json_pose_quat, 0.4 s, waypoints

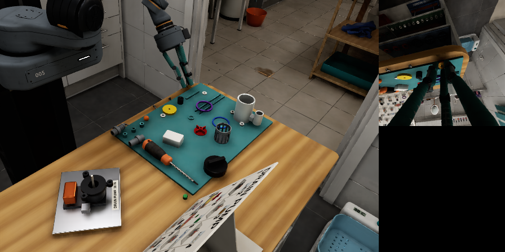R 260 450 31, 60 0 -80, -41 86 -30, 19. Base. Camera 883 -309 672, -47 60 -65, 74 67 8
{"arm": {"position": [0.260, 0.450, 0.031], "rotation": [0.303, -0.248, 0.917, -0.080], "gripper": 0.019}, "base": [0.000, 0.000, 0.000]}

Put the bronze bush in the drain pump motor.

{"arm": {"position": [0.273, 0.406, 0.070], "rotation": [0.260, -0.133, 0.956, -0.033], "gripper": 0.015}}
